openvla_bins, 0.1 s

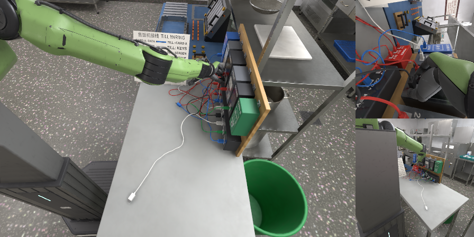R 227 -200 921, 73 43 53, 6 -82 58, 14, tips 16 28 124, 16 70 126, 7 44 66, -10 41 58. Base. Camera 1628, 2 -61 -79

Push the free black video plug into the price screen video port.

126 128 128 127 128 128 42 128 128 128 128 128 128 128 128 130 128 128 129 128 128 128
